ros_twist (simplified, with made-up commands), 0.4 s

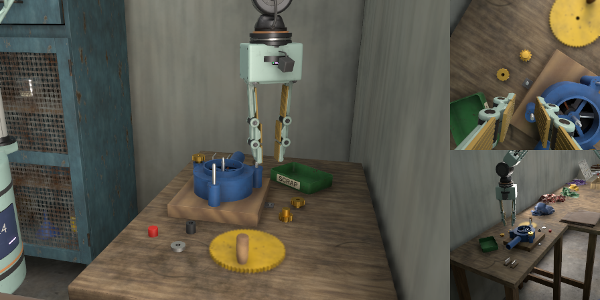R 772 152 129, 2 0 -100, -91 -42 -2, 37. Base. Camera 877 -734 407, -22 93 -30, 97 23 1

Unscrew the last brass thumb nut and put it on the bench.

twist: {linear: {x: -0.177, y: 0.020, z: 0.060}, angular: {x: -0.01, y: 0.00, z: -1.46}}
gripper: {position: 0.037}
cmd_vel: {linear: {x: 0.000, y: 0.000}, angular: {z: 0.000}}
